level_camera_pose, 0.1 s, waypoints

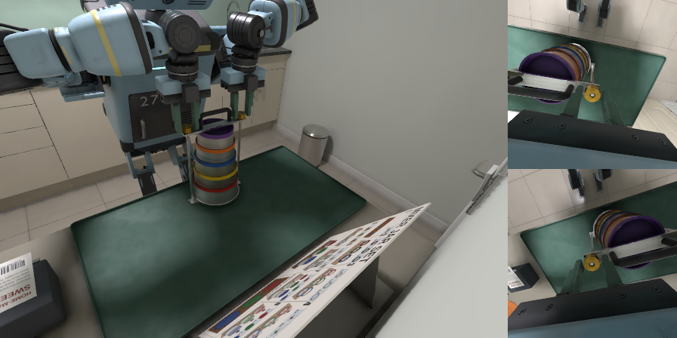R -141 303 571, 0 100 0, 81 0 58, 34. L -10 303 675, 0 100 0, 81 0 58, 34. Base. Camera 572, 5 59 80, 100 -9 0
R465576393500600500581500558034 L497576419500600500581500558034 B500500500

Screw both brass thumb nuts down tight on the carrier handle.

R465576393500600499562500578034 L497576419500600500562500578034
